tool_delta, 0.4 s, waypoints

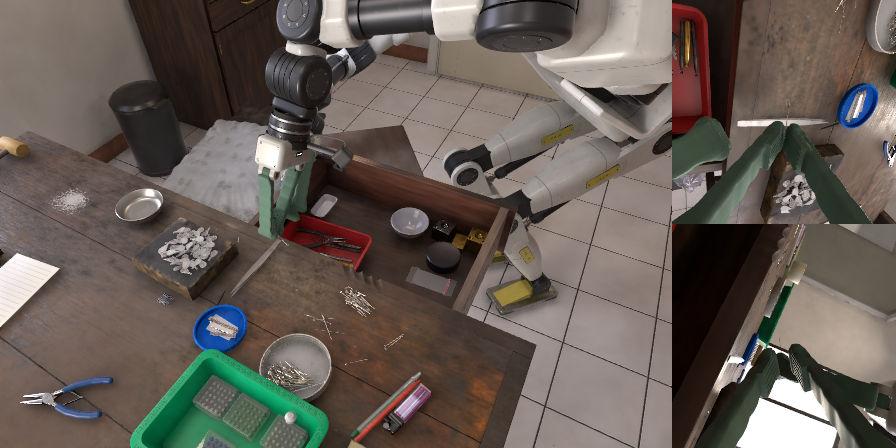R -104 567 590, -1 5 -100, 55 -83 -5, 12. L -137 557 532, -27 90 -35, -42 -44 -80, 1. Camera 762, -4 72 69, 100 5 0

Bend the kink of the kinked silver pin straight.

R504493539500500500500 L500500501499500506499
